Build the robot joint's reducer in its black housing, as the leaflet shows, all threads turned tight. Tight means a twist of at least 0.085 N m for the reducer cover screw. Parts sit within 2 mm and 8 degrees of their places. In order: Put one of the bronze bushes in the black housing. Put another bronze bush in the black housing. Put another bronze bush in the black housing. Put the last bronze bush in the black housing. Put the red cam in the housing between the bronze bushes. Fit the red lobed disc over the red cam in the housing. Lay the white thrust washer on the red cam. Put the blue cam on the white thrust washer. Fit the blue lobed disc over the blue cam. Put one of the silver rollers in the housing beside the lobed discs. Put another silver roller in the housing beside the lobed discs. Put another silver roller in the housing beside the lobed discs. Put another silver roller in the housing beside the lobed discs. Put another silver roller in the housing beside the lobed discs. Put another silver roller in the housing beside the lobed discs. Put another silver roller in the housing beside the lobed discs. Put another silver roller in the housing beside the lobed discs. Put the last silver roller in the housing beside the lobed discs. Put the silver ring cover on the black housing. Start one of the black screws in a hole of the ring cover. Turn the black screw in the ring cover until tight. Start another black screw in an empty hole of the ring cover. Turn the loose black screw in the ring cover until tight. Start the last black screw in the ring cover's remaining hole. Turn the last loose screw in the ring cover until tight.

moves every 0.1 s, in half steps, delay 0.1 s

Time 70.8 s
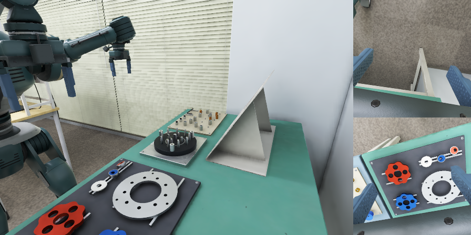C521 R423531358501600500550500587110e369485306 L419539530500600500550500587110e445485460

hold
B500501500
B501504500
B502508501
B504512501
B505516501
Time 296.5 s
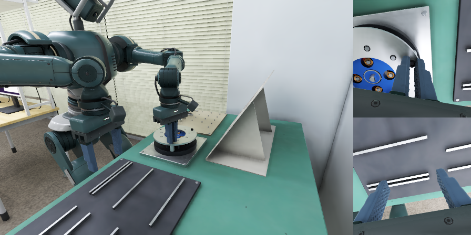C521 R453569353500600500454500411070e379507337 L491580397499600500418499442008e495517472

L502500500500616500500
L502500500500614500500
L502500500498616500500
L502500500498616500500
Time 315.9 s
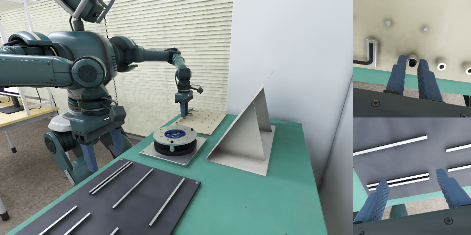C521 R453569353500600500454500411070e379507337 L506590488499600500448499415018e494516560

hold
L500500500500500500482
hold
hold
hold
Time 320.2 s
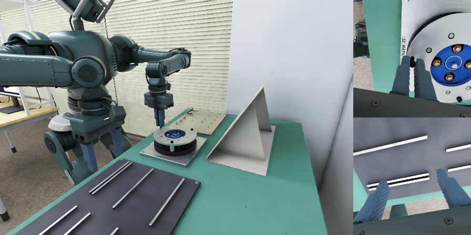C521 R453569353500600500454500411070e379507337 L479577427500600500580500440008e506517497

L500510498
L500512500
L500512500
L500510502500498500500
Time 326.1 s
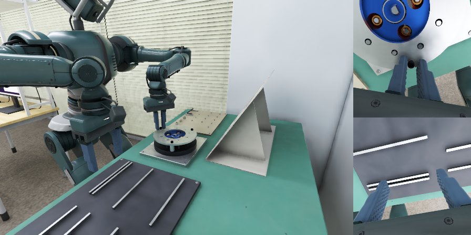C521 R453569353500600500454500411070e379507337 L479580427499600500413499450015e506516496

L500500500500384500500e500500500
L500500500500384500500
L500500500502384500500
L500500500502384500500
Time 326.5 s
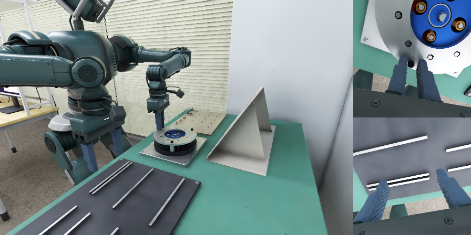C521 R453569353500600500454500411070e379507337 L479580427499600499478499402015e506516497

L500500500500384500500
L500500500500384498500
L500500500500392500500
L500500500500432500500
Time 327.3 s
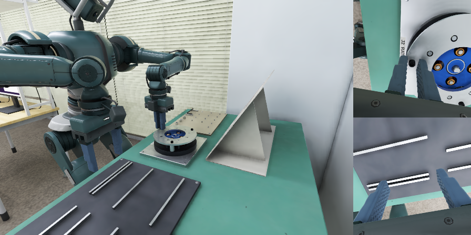C521 R453569353500600500454500411070e379507337 L479580427500600500580500440015e505519497

L500500500500546500500
L500500500500588500500
L500500498500610500500
L500500498500616500500
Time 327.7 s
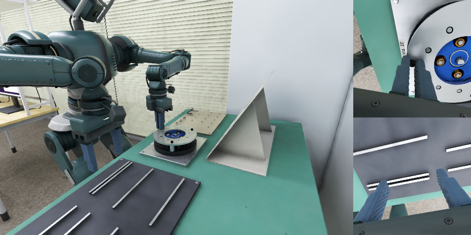C521 R453569353500600500454500411070e379507337 L479580427499600500566500425009e505519497

L500500498500618500500
L502500498500616500500e501484496
L503500496498616500500
L501500496498614500500
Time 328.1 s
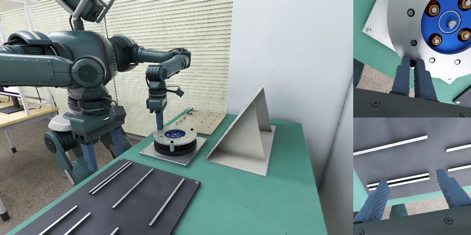C521 R453569353500600500454500411070e379507337 L479580427499600500488500401008e505517497

L501500496498616502500
L501500496498616502500
L501500494498616500500
L501500494498616500500
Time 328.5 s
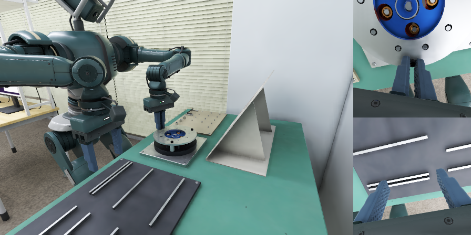C521 R453569353500600500454500411070e379507337 L479580427499600500419500442008e506515497

L499500494498616502500
L499500494498616502500
L499500494498616502500
L499500496498616502500
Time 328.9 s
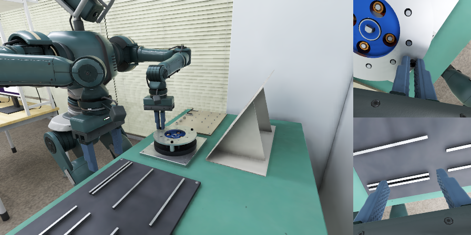C521 R453569353500600500454500411070e379507337 L479580427500600501405499531008e506514496

L499500496498616502500
L497500495498616502500
L497500495500616502500e500488498
L497500495500616502500
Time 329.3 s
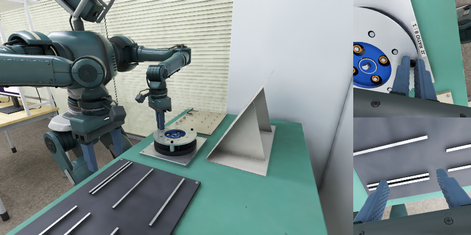C521 R453569353500600500454500411070e379507337 L480580427500600500459500591008e506514496

L497500495500616502500
L496500497500616502500
L496500497500616502500
L496500497500618502500
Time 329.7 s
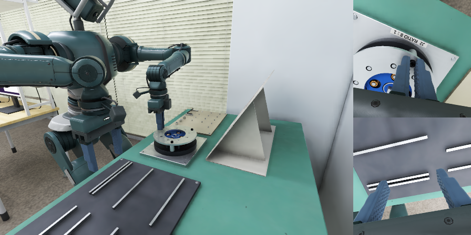C521 R453569353500600500454500411070e379507337 L479580427500600501539500592008e506512496

L498500498500616502500
L498500498500616502500
L498500498500616502500
L498500498498602500510
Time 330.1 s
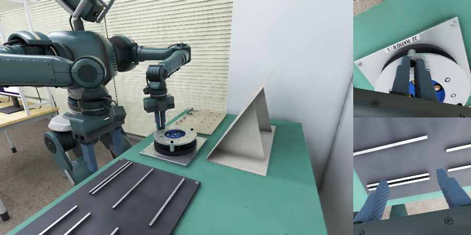C521 R453569353500600500454500411070e379507337 L479580427500600501595500533008e506512495

L498500500498524500506
L500500500500438500500e500498500
L500500500500394500500
L500500500500384500500
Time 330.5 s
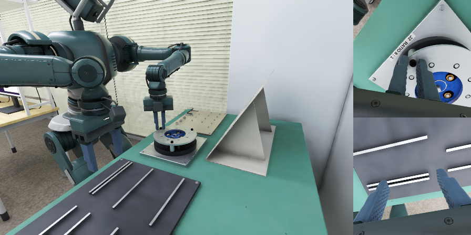C521 R453569353500600500454500411070e379506337 L479580427500600500599500513014e506511496

L500500500500384500500
L500500500500384500500
L500500500500384500500e500502500
L500500500500384500500
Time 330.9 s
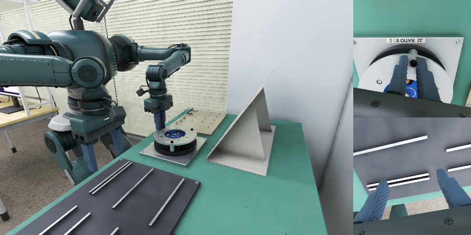C521 R453569353500600500454500411070e379506337 L479580426500600500558500581014e506512496

L500500500500384500500
L500500500500382500500
L500500500500384500500
L500500500500386500500e500500500
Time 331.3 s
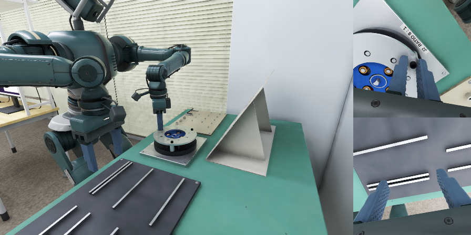C521 R453569353500600500454500411070e379506337 L479580426499600500478500598014e506513496

L500500500500384500500
L500500500500382498500
L500500500500382498500
L500500500500384500500
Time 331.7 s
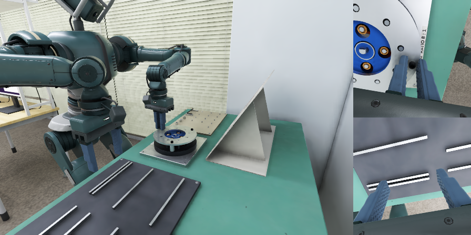C521 R453569353500600500454500411070e379507337 L479580426499600500413499549014e506514496

L500500500500384500500
L500500500500386500500
L500500500500386498500
L500500502500384498500e500500500
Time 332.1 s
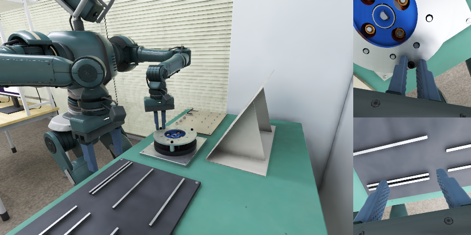C521 R453569353500600500454500411070e379507337 L479580426499600500405499469014e506515496

L500500500500384500500
L500500500500384500500
L500500500500384500500
L500500500500384500500
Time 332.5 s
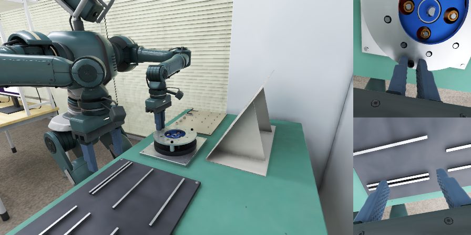C521 R453569353500600500454500411070e379507337 L479580427499600500459500409014e506516496

L500500500500384500500
L500500500500384500500
L500500500500384500500
L500500500500392500500e500500500
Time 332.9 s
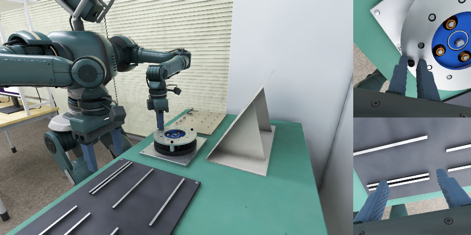C521 R453569353500600500454500411070e379507337 L479580427499600500540500408014e505519497

L500502500500430500500
L500500500500472500500
hold
hold
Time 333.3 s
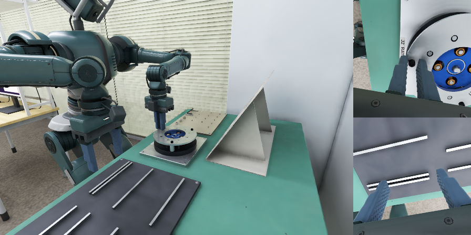C521 R453569353500600500454500411070e379507337 L479580427499600499580500440014e505519497

L500500500500548500485
L500500500500594500500
L500500500500614500500
L500500498500616500500
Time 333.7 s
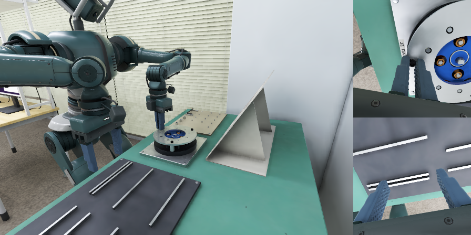C521 R453569353500600500454500411070e379507337 L479580427499600500557500418009e505518497

L500500498500616500500
L500500498500616500500
L503500496498614500500
L501500496498616500500
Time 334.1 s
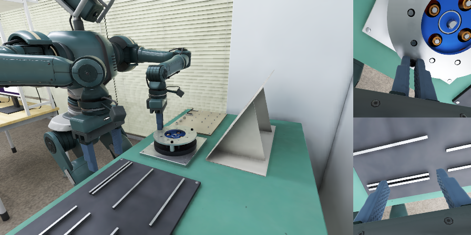C521 R453569353500600500454500411070e379507337 L479580427499600500478500402008e506517497

L501500496498616500500
L501500496498616500500
L501500494498616502500
L501500494498618502500
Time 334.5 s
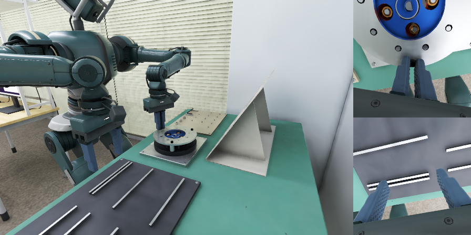C521 R453569353500600500454500411070e379507337 L479580427500600501419500441008e506516497

L499500494498616502500
L499500494498614500500e499488494
L499500494498616502500
L499500494498618502500
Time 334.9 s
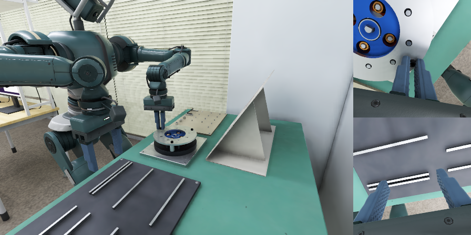C521 R453569353500600500454500411070e379507337 L479580427500600501405499530008e506514496

L499500496498616502500
L497500495498616502500
L497500495498616502500
L497500495500616502500
